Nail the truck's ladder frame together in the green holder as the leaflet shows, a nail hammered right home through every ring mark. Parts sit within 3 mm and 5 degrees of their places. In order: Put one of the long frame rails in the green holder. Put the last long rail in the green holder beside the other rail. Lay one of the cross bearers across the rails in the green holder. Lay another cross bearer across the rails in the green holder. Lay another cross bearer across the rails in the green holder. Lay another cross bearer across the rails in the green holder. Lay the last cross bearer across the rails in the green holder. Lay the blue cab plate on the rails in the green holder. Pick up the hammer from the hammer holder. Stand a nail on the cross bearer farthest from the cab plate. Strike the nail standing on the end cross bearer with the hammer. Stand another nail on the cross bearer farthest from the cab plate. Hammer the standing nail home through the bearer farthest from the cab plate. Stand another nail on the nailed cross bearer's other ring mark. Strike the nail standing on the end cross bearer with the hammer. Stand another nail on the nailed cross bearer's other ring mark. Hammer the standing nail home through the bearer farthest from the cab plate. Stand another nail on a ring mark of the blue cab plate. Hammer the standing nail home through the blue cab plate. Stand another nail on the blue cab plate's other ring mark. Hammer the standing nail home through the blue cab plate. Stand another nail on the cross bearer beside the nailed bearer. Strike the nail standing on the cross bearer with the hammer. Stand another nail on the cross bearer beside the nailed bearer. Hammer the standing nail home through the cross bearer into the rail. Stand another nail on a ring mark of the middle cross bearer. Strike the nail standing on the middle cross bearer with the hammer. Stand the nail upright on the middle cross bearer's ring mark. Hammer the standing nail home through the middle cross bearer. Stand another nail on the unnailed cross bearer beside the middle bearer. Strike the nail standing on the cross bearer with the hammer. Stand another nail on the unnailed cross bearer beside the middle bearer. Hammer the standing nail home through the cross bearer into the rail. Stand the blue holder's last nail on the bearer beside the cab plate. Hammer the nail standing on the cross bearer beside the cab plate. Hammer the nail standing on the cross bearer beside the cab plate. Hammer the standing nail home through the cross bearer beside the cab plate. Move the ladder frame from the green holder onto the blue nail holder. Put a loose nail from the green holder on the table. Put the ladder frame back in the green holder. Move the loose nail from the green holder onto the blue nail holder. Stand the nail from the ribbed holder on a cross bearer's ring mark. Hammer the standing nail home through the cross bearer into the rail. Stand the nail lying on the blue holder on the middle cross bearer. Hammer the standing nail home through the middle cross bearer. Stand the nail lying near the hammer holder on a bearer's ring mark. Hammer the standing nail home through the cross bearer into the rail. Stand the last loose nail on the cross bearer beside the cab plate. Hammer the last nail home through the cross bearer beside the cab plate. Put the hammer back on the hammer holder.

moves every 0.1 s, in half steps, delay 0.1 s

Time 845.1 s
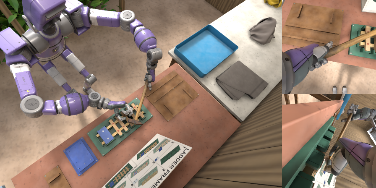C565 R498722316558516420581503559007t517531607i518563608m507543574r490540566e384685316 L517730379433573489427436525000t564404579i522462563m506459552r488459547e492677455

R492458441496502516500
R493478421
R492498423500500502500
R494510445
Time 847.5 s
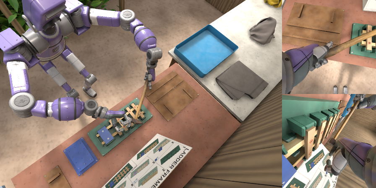C565 R497718298556519419580512558007t517531607i518563608m507543574r490540566e380681314 L517730380433574489426437524000t565404579i522462562m505459552r488459547e492677456

R500512498
R498516498
R498520498
R498522498
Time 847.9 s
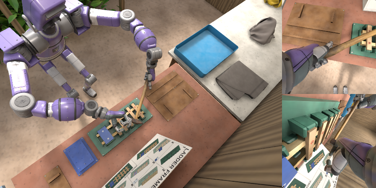C565 R497718298556519419581511558007t517531607i518563608m507543574r490540566e380682314 L517730380433574489426437524000t565404579i522462562m505459552r488459547e492677456

R498526496
R498528496
hold
R498528498
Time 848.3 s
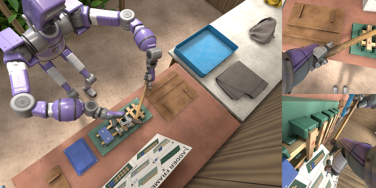C565 R497719297556520420581509559007t517531607i518563608m507543574r490540566e380683314 L517730380433574489426437524000t565404578i522462562m505459552r488459547e492677456

hold
hold
R498530496
R498532496
R498536496i500498499
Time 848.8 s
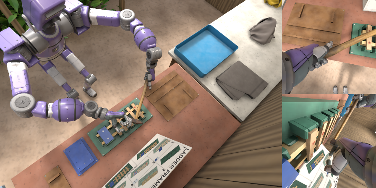C565 R497719297556520420581508559007t517531607i518563608m507543574r490540566e380684314 L517730380433574489426437524000t565404578i522462562m505459552r488459547e492677456

R498538496
R496540496
R496538496
R496540496
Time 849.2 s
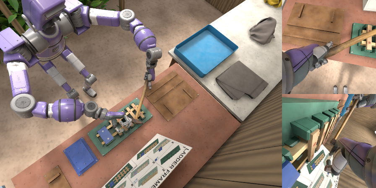C565 R497720297557520420581507559007t517531607i518563607m507543574r490540566e380685314 L517730380433574489426437524000t565404578i522462562m506459552r488459547e492677456

R498540496
R498542496
hold
R497544494
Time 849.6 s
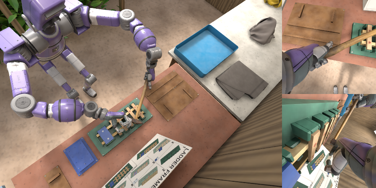C565 R497720297557521420581506559007t517531607i518563607m507543574r490540566e380685314 L517730381433574490426437523000t565404578i522462562m506459552r488459547e492677456

R497544494489500509500
R497546494i500498500
R499548494i501497500
R499550494
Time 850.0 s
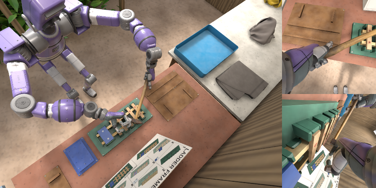C565 R497720297557521421580506559007t517531607i518563608m507543574r490540566e380686314 L517730381433574490426437524000t564404578i522462562m506459552r488459547e492677456

R499550494i501497500
R497552494
R497554492
hold
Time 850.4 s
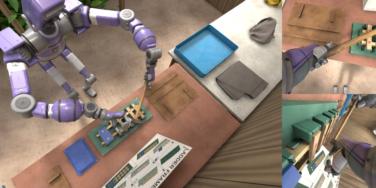C565 R497720297557521421580505560007t517531607i518563608m507543574r490540566e380686314 L517730381433574490426437523000t564404578i522462562m506459552r488459547e492677456

hold
hold
R513446506 L504504496498502502500
R526338517e524344519 Le500502504
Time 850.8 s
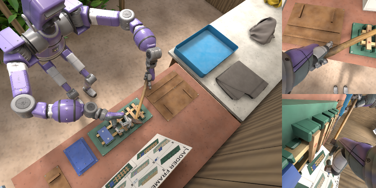C565 R497718298557523421580507559006t517531607i518561608m507543574r490540566e380682314 L517730380433574490426436524000t565404578i522462562m506459552r488459547e492677456

R528306519e525336531
R508394515i499501500
R494488495500504502500t500505500i500495500
R486526476508512501500
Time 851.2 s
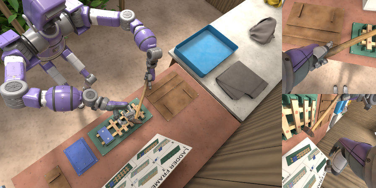C565 R500693300555520419581511558005t517532607i518560608m507543574r490540566e383661318 L517730380433573490427436524000t565404578i522462562m505459552r488459547e492677456

R475544467514520500500
R466556460518524500500t501503500i501495500
R461562453522528500500i500495500
R461564451522528498500t500502500i500496500
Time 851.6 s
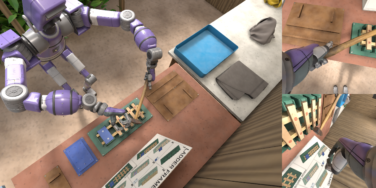C565 R493704291541531414589505545000t518537607i519553608m507543574r490540566e381667316 L517730380433573490427436524000t565404578i522462562m505459552r488459547e492677456

R466554458518524498500t499503499
R475542467514518500500t499504499
R486524482508512501500t500505500
R493510493504506500500
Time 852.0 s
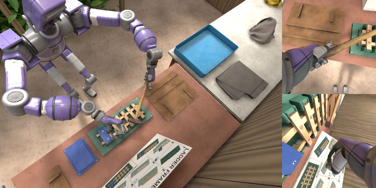C565 R487714284529540413595500532000t517540607i519552608m507543574r490540566e379672314 L517730380433573490427436524000t565404578i522462562m505459552r488459547e492677456

Rt501502498i501496498m500500499r500500499
Ri501496498m500500497r500500497
hold
Rm500500497r500500497 L500490500
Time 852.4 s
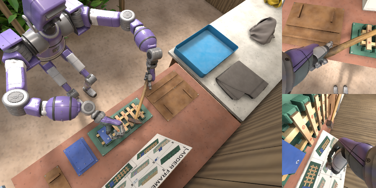C565 R487714284528541413595500531000t518540606i519551608m507543572r490540563e379672314 L517730380433573490427436524000t565404578i522462562m505459552r488459547e492677456

Rm500500497r500501498 L500470500
Rr500501498 L502454500
R500500500 L502444498
L500444496492498495500
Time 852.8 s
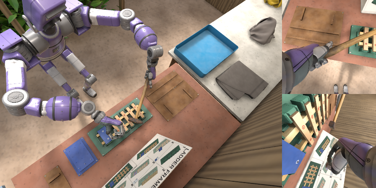C565 R487714284528541413595500531000t518539606i520551608m507544569r490541561e379672314 L518722380433574491427436523000t564404579i522462563m506459552r488459547e491674455

L503452492485496488500
L503458494483494476500e501476542
Rt500502499i500498499e502492502 L496460500482492464500
L487458505481490454500
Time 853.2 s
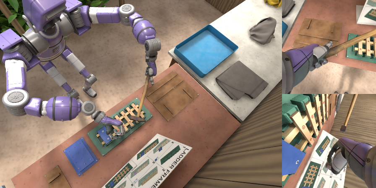C565 R487714284528541413595500531000t518539606i519551608m507543569r490541561e379672314 L518713379447583482416452525000t564404579i522462563m506459552r488459547e491668463

L483460506481488450500
L483464504483488452500
L486464502483488452500
L486462502483488452500
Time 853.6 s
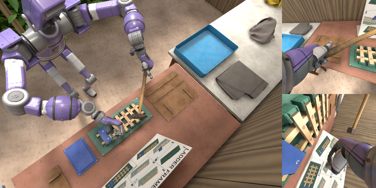C565 R487714284528541413595500531000t517539606i519551608m507543569r490541561e379671315 L516705379483594470403489520000t564404579i522461563m505459552r488460547e489665474

Ri500499499 L486464502483488450500
L486466502485488450500
L486468502485488450500
L486464502483488450500
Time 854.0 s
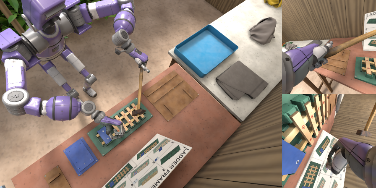C565 R487714284528541413595500531000t517539606i519551608m507543569r490541561e379671315 L514698380522590463405528511000t565404579i522462563m505459552r488460547e489664476

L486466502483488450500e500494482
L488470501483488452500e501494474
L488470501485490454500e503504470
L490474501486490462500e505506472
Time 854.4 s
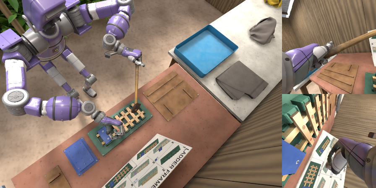C565 R487714284528541413595500531000t517539606i519551608m507543569r490541561e379672314 L513690380555572458420560500000t565404579i522462563m505459552r488459547e489664472

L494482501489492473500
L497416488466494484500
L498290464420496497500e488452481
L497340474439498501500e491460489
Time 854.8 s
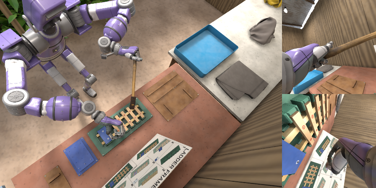C565 R488714284528541413595500531000t517539606i519551608m507543569r490541561e379672315 L513667376566550444430567477000t565405579i522463562m505459552r487459547e489659467

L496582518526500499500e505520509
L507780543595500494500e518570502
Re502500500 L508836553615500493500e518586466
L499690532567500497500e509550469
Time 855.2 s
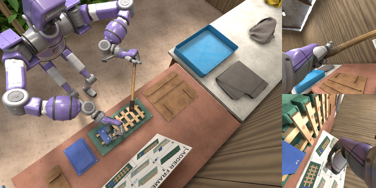C565 R488714284528541413595500531000t517539606i519551608m507543569r490541561e379672315 L513709384568569475432572512000t565404579i522463562m505459552r487459547e491669464

L495410487467500504500e496478522
L493352471425502508500e495474532
Rt500501499 L496526485449502504500t499499500e503544490
L500652496t501502502e510582467
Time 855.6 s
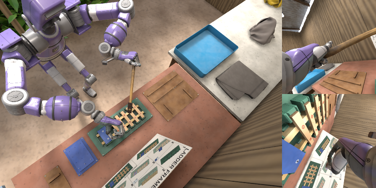C565 R487713284529541413595500531000t517539606i519551608m507543569r490541561e379671315 L512702380567561458431572494000t564403578i522463561m505459552r488459548e491671465

L500600498
Ri501499499
hold
hold
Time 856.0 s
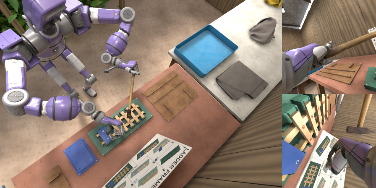C565 R487714284528541413595500531000t517539606i520551607m507543569r490541561e379671315 L512715380567561458431572495000t564404579i522463562m505459552r488459548e492677462

R499504508500490500500t500502499
R498504520500480500500 L500500500
R495504528502474502500i500498499
R495506532502468502500
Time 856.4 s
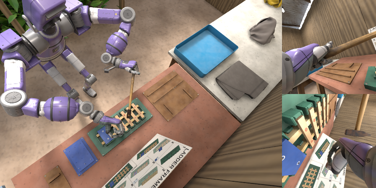C565 R487715288539541418590500543000t517539606i520551607m507543569r490541561e376671313 L512715380567562458431572495000t564404579i522463562m505459552r488459548e492677462

R492506533502466502500
R492506533502466502500
R494506536502464502500
R496506534502464502500
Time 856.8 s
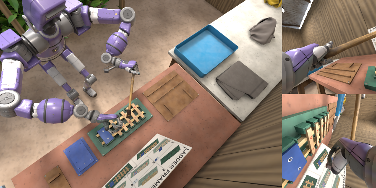C565 R486716296558543431576501564000t517539606i520551607m507543569r490541561e370670312 L512715380567562458431572495000t564404579i522463562m505459552r488459548e492677462

R496506534502464500500
R497506532502466500500
R495506532502464502500
R496506534502464502500
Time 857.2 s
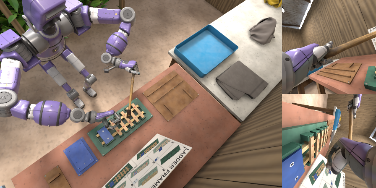C565 R486717304574544449557501582000t517539606i520551607m507543569r490541561e369667312 L512715380567562458431572495000t564404579i522463562m505459552r488459548e492677462

R496506534502464502500
R499506532502466502500
R499506532502464502500
R500510534502464502500
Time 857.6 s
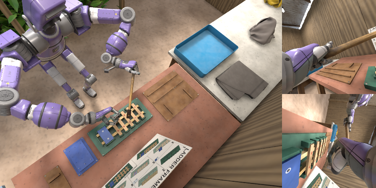C565 R486719312584545471533501594000t517539606i520551607m507543569r490541561e372666313 L512715380567562458431572495000t564404579i522463562m505459552r488459548e492677462

R512518538502466502500
R526524539502470502500
R541530533502480502500
R546532523 L500498500494500501500
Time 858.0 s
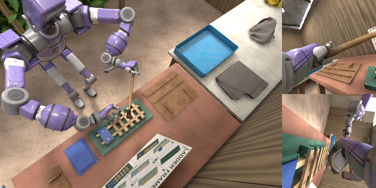C565 R491724320588547489512500599000t517539606i520551607m507543569r490541561e382670316 L512715380567562458431572495000t564404579i522463562m505459552r488459548e492677462

R533534514
R513530506
R504522500
R502514500
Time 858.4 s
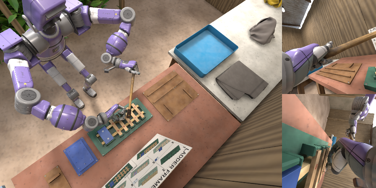C565 R495730322588547490512500599000t517539606i520551607m507543569r490541561e387675318 L512715380567561458431572494000t564404579i522463562m505459552r488459548e492677462

R500510500
R498510500
hold
L500500500
hold
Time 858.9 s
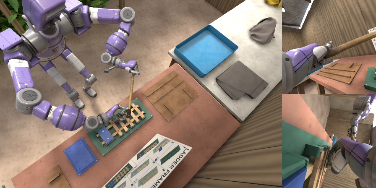C565 R496730322588547490512500599000t517539606i520551607m507543569r490541561e387676318 L512715380567561458431572494000t564404579i522463562m505459552r488459548e492677462

Ri500499500
L500476496488500503500
L501362476447498504500e498464514
L500280462417498507500e495444508
R498510500 L497448494477500504500e498488504
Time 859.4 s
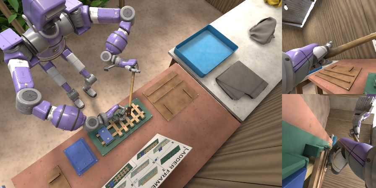C565 R496730322588547490512500599000t517539606i520551607m507543569r490541561e387676318 L512696376567551445430568477000t564404579i522463562m505459552r488459548e491671464

L502694532565500497500e505554490
L506828551612502492500e505590456
L503796549601502493500e497592433
L497554512518500500500e499518490
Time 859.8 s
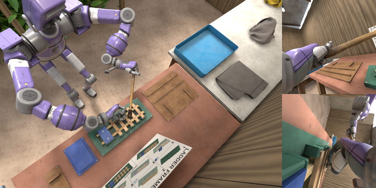C565 R496731322588547490512500599000t517539606i520550606m507543569r490541561e387676318 L513733383568567470432573508000t562400575i522462562m505459553r488460549e492685456

L496334477447500508500e501444544
Rt501501499 L500198448405500508500e499404548
Ri500500501 L496204449399500505500t498500501e495418526
L497440494480500502500t500501501e499486510
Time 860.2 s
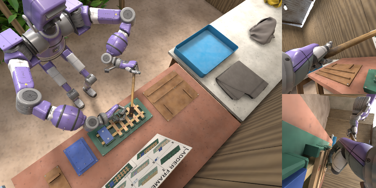C565 R495730322588547490512500599000t517539605i520551607m507543569r490541561e387676318 L512696376566550444429566476000t564403578i522463562m505459552r488459547e491671464

L504698533569500495500t501501502e504552484
L508830551614502492500e503594454
L503790549604502491500e497592435
L497556512520500498500e499518488
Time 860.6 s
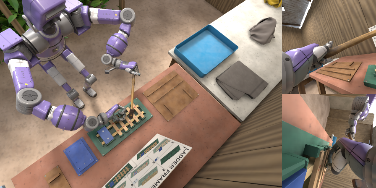C565 R496731322588547490512500599000t518539605i520550606m507543569r490541561e387676318 L513734383568567471431572508000t563400575i522462562m505459553r488461548e492685456

L495326475443500508500t503506507e503442549
L497196449403502507500e498408552
L496200449397502505500t499501501e495418528
L499444494480500502500e499484508
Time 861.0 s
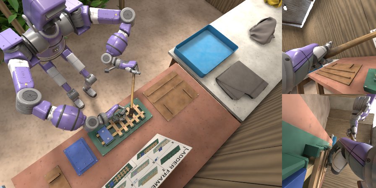C565 R495730322588547490512500599000t518539605i520551607m507543569r490541561e387676318 L512696376566550444430567477000t564403579i522463562m505459552r488459547e491671464

L505694531567500495500t501502501e504550484
L508828551614500492500e503592452
L503786549602502491500e495590433
L497552512518502500500e499518494
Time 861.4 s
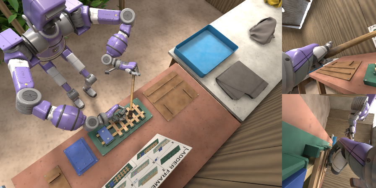C565 R496731322588547490512500599000t518539605i520550606m507543569r490541561e387676318 L513734383568567471432573508000t560399574i522462562m505460553r488461549e492685456

L496354481455500507500e503448545
L499332474453500503500e502440536
L497420488478502500500t499500502
Lt501502503
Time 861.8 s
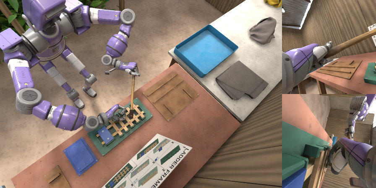C565 R495730322588547490512500599000t518539605i520551607m507543569r490541561e387676318 L512716380567561457430572493000t563403578i522462562m505459552r488459547e492678462

L502498498
Lt500501501
hold
L500498500
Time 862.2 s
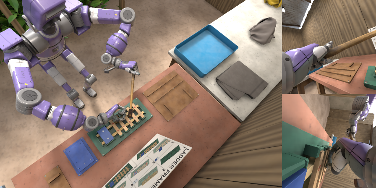C565 R495730322588547490512500599000t518539605i520551607m507543569r490541561e387676318 L512716380567561458431572494000t564404579i522463562m505459552r488459547e492678462

L500498498496500502500
hold
hold
hold
L501362476445500506500e498462518
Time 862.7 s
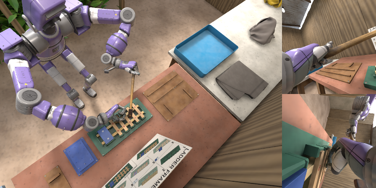C565 R495730322588547490512500599000t518539605i520551606m507543569r490541561e387676318 L512716380567561458431572494000t564404579i522463562m505459552r488459547e492678462

L498270460413502507500e496442520
Ri500500501 L497432490472502501500t498499500e499486510
L502700532567500497500t501501502e505554489
L508828551611500494500e503592452
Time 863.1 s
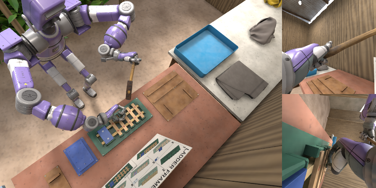C565 R495730322588547490512500599000t518539605i520551607m507543569r490541561e387676318 L512699376566552446429568480000t563403577i522463561m505459552r488459547e492676463

L503792549601502493500t501501502e495592433
L496564514522502498500e499522490
L496332479447500508500e501446546
L501204452406498510500e499410548
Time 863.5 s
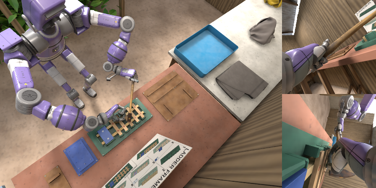C565 R496730322588547490512499599000t518539605i520551606m507543569r490541561e387676318 L512732382567566465431572504000t564401575i522462562m505459552r488460548e492681461

L497208449403500505500t499502502e495416524
L497446494482500502500t500501501e499484508
L502690532567500495500e504546484
L506830553615500493500e503592452
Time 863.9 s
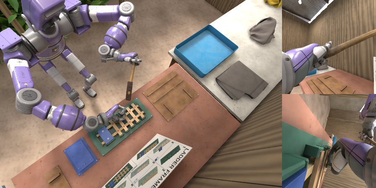C565 R495730322588547490512500599000t518539605i520551607m507543569r490541561e387676318 L512699376565552445429567479000t562402578i522463562m505459552r488459548e492676463

L503794549606502491500e497594435
L499554512518500498500e499518490
L496330479447500508500e501444546
L499200450407500508500e499406548
